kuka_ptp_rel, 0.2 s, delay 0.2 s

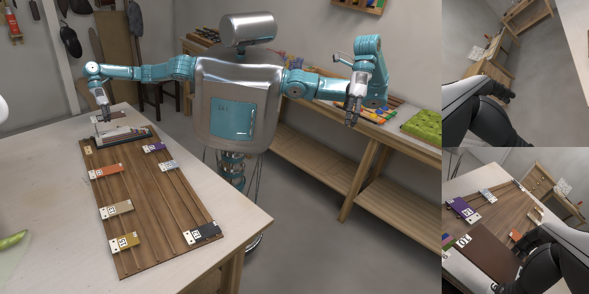R joints -45 45 78 90 101 -100 -79, 155 -606 161, 0 0 -100, 74 67 0, 52, tips 14 12 125, 22 78 125, 4 79 126. L joints -8 87 72 123 100 -108 32, 314 411 450, 0 0 -100, -100 0 0, 96, tips 15 12 123, 21 -106 124, 4 -106 125. Torso joints 320. Base. Camera 1277 176 937, -79 -15 -59, -23 97 5

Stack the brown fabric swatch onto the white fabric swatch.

R: PTP_REL {A1 0.78, A2 -0.69, A3 -1.96, A4 -0.39, A5 -0.89, A6 1.23, A7 -1.18}
R: GRIP(37.7)
